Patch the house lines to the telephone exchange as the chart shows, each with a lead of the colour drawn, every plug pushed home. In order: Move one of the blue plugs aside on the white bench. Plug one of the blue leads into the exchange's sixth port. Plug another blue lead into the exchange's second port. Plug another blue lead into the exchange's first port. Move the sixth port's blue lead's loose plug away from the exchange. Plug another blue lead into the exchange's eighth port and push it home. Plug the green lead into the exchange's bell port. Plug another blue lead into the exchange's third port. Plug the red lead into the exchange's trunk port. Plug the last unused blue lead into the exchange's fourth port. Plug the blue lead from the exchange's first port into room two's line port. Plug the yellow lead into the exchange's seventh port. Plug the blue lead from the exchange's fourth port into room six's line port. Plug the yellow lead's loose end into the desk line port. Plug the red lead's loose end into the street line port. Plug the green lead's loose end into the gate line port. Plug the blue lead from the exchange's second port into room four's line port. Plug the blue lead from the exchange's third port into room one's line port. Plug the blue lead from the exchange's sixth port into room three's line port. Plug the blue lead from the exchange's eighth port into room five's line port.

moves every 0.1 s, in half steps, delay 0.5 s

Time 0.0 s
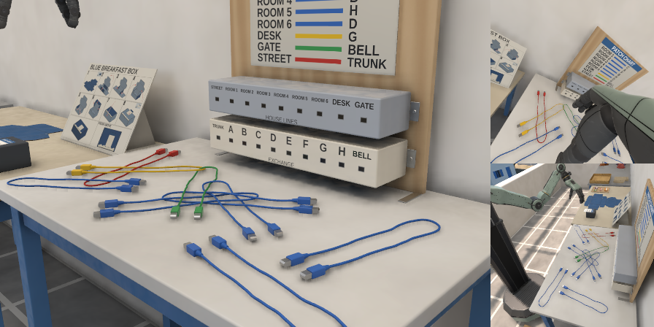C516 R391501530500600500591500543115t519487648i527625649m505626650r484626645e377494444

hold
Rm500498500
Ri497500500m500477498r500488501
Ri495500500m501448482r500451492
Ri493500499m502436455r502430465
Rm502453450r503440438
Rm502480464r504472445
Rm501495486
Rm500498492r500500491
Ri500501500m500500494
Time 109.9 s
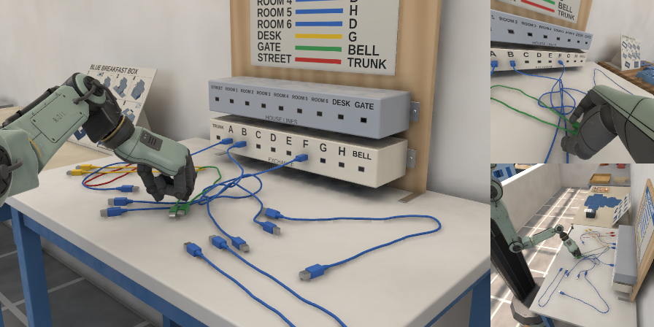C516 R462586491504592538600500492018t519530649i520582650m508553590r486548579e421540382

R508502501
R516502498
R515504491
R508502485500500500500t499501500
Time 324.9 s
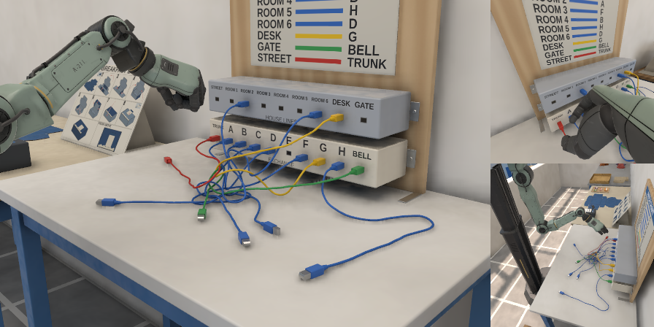C516 R461552557501576564600500499016t519532648i520581650m508553589r487549580e395539444

R498550498
R498530500
hold
hold
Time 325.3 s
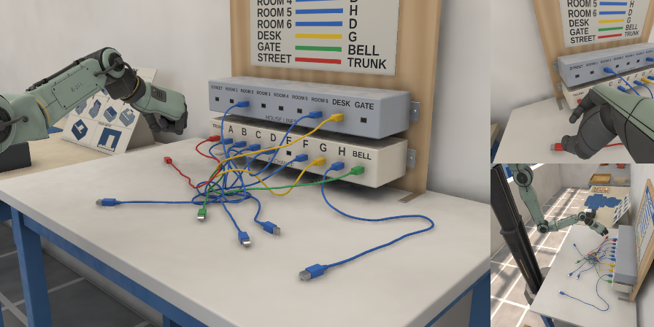C516 R450569567490577563599501513016t519532648i520581650m508553589r487549580e394539444

hold
R499506512500502500500
R497514526
R497518534498504500500
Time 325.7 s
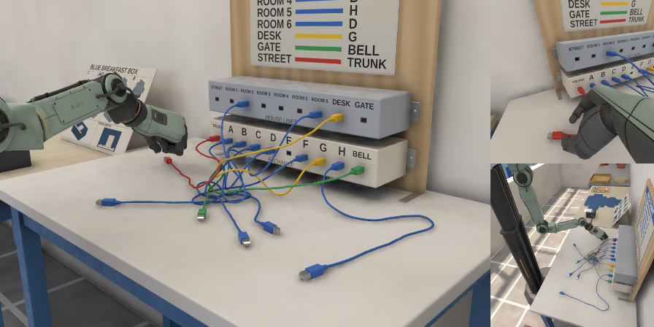C516 R449580567490576564599502514016t519532648i520581650m508553589r487549580e394539443

R497522532
R495522526500502500500
R497522514500502500500
R499522506
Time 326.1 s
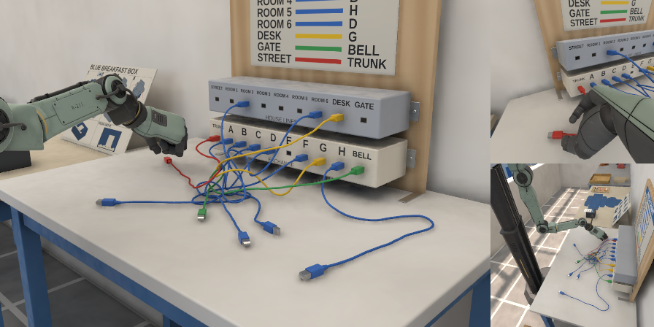C516 R449582569490576564599502513016t519532648i520581650m508553589r487549580e394539446

R500522502
R500514500
Ri500499500
Rt500506499i501493499m500500498r500500498
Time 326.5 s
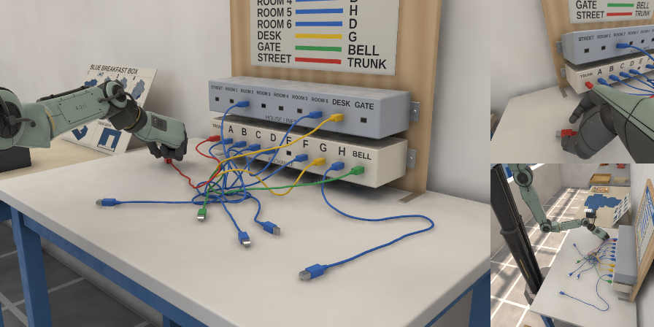C516 R448587576492577564599502511016t519532648i520581650m508553589r487549580e396538451

R498510500t500512497i501488497m500500496r500500496
Rt500515496i501486496
Rt499512497i501490497m500500496r500500496
Rm500500496r500500497
